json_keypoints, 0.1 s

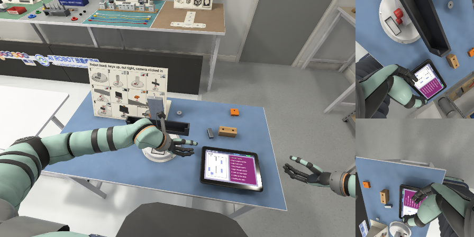R 364 -334 199, 63 76 -18, -12 -14 -98, 39, tips 13 13 104, 17 65 105, 4 66 105. L 373 4 198, 21 -96 -18, 4 -18 98, 40, tips 13 -13 105, 18 -65 105, 4 -65 105. Base. Camera 87 11 732, 61 10 -79, 16 -99 -1
{"right": {"points": [288.7, -424.2, 220.6, 367.7, -329.4, 228.1, 360.8, -337.6, 169.6], "thumb": [12.7, 13.3, 104.3], "index": [17.3, 64.9, 105.0], "middle": [3.7, 65.7, 105.2]}, "left": {"points": [347.9, 119.7, 220.3, 373.8, -0.9, 227.5, 371.4, 9.8, 169.0], "thumb": [12.6, -13.1, 104.6], "index": [17.7, -65.2, 105.2], "middle": [3.8, -65.4, 105.1]}, "base": [0.0, 0.0, 0.000]}

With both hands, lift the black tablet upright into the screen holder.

{"right": {"points": [287.4, -424.3, 210.5, 366.4, -329.5, 218.2, 359.5, -337.8, 159.4], "thumb": [12.8, 12.9, 104.3], "index": [17.3, 65.1, 105.0], "middle": [3.7, 65.8, 105.1]}, "left": {"points": [346.5, 119.7, 210.6, 372.4, -1.0, 217.9, 370.1, 9.7, 159.1], "thumb": [12.2, -13.2, 104.7], "index": [17.9, -65.1, 105.5], "middle": [3.8, -65.6, 105.2]}, "base": [0.0, 0.1, 0.000]}
